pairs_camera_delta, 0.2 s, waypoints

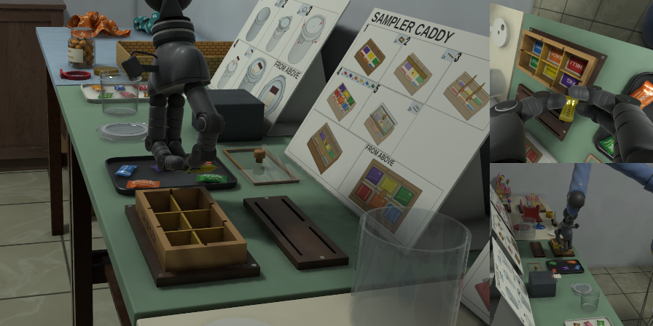R -78 9 964, 12 99 -10, -59 15 79, 7, tips 0 -19 159, 15 5 159, -15 17 161. Camera 390, 6 -94 -32

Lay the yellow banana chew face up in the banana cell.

position x=+7 y=+0 z=-29 rotation rx=-9.3 ry=-23.3 rz=+1.3 grip=-7 thumb thumb_x=+0 thumb_y=+4 thumb_z=-2 index index_x=+0 index_y=+0 index_z=+0 middle middle_x=+0 middle_y=-6 middle_z=-3
